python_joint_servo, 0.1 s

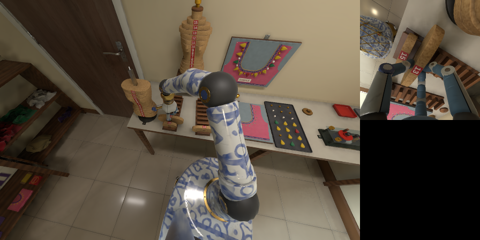R joints -37 42 16 90 -15 49 49, 407 383 84, 1 0 -100, 99 16 1, 14, tips 0 -21 147, 7 9 143, -8 9 142. Torso joints 492. Base. Camera 5 174 742, 50 18 -85, 33 -94 0
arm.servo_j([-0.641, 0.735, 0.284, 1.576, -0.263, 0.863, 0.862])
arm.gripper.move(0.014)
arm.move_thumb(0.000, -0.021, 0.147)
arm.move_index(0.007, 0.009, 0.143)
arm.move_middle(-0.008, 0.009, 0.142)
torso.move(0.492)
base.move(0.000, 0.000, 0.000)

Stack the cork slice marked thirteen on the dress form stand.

arm.gripper.move(0.000)
arm.move_thumb(0.000, 0.007, 0.131)
arm.move_index(-0.009, -0.009, 0.129)
arm.move_middle(0.006, -0.008, 0.131)
